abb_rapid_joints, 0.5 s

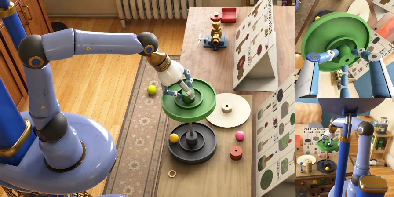R joints 18 6 50 106 -11 46 16, 464 223 309, 40 16 -90, 84 33 43, 38, tips 0 -26 145, 23 14 146, -25 14 146. Torso joints 529. Base. Camera 796 -711 1311, -32 62 -71, 93 33 -13
MoveAbsJ [17.8,5.6,50.0,106.4,-10.9,46.1,15.7], vmax, fine, tool0;
g_MoveTo 38.3;
Set_thumb [0.0,-26.0,145.5];
Set_index [23.0,14.0,145.6];
Set_middle [-24.8,14.1,146.1];
Set_torso [528.9];
Set_base [0.0,0.0,0.0];

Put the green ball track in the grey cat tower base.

MoveAbsJ [16.7,7.0,49.5,109.8,-13.8,41.8,18.5], vmax, fine, tool0;
g_MoveTo 23.5;
Set_thumb [0.0,-14.7,140.9];
Set_index [4.4,7.2,137.5];
Set_middle [-4.6,4.6,137.8];
